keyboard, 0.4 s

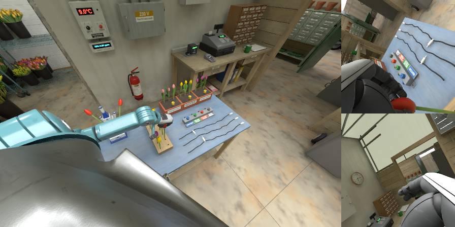R 361 -78 179, -33 22 92, 88 -27 38, 96, tips 15 -12 123, 21 106 124, 4 106 125. L -35 557 398, -13 95 27, -88 1 -47, 20, tips 15 -28 124, 21 -62 126, 4 -64 125. Base. Head 34 49. Camera 777, 0 75 66, 100 0 0

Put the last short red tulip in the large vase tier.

L> a23 r10 w1 i1 q1 j3 x15
